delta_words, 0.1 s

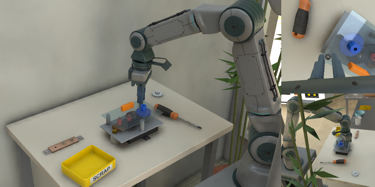R 19 671 1158, 0 100 -1, -25 -1 -97, 15. Camera 1617, 1 49 87, 100 -2 0

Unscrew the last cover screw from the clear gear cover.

R right 0 ccw 1 close 1
